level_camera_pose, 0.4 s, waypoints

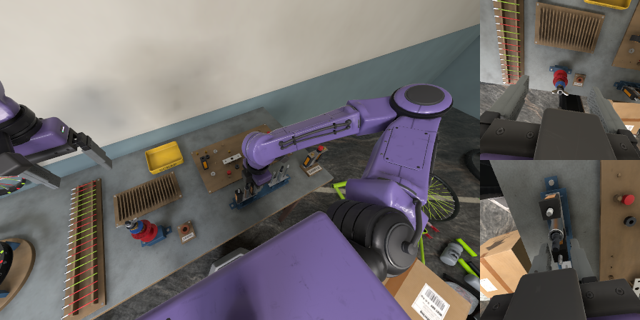R 52 528 263, 0 100 -1, -48 1 88, 32. L -357 307 186, 0 100 0, 89 0 45, 94. Base. Head -27 55. Camera 620, 0 82 58, 100 0 0
R513632316500600499452501588032 L411577297500600500589500545094 B500500500 E500500

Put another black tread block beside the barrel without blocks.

R514619324500600499478500597032
